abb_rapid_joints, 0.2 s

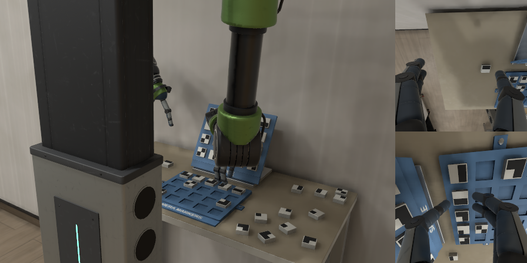R joints -34 2 87 -26 -57 -138, 478 3 56, 0 0 -100, -100 0 0, 40, tips 0 -29 145, 12 29 147, -12 28 146. L joints 25 36 54 36 -111 65, 614 400 158, -1 0 -100, -13 -99 0, 126, tips 0 75 145, 12 -74 147, -12 -74 147. Torso joints 775. Base. Camera -629 -540 632, 81 49 -32, 52 -85 3
T_ROB_R: MoveAbsJ [-34.4,2.1,87.0,-25.7,-56.7,-137.5], vmax, fine, tool0;
T_ROB_R: g_MoveTo 40.0;
T_ROB_R: Set_thumb [0.0,-28.8,145.4];
T_ROB_R: Set_index [11.5,28.5,146.6];
T_ROB_R: Set_middle [-11.5,28.1,146.4];
T_ROB_L: MoveAbsJ [24.7,36.4,54.0,35.5,-110.5,64.8], vmax, fine, tool0;
T_ROB_L: g_MoveTo 126.1;
T_ROB_L: Set_thumb [0.0,75.2,145.4];
T_ROB_L: Set_index [11.5,-74.1,146.5];
T_ROB_L: Set_middle [-11.5,-74.1,146.5];
Set_torso [775.4];
Set_base [0.0,0.0,0.0];

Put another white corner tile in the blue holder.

T_ROB_R: MoveAbsJ [-30.7,-4.0,95.0,-24.3,-58.0,-140.1], vmax, fine, tool0;
T_ROB_R: g_MoveTo 43.1;
T_ROB_R: Set_thumb [0.0,-30.7,145.4];
T_ROB_R: Set_index [11.5,30.1,146.8];
T_ROB_R: Set_middle [-11.5,29.4,146.4];
T_ROB_L: MoveAbsJ [24.7,36.4,54.2,35.6,-110.6,64.9], vmax, fine, tool0;
Set_base [-0.2,0.0,0.0];
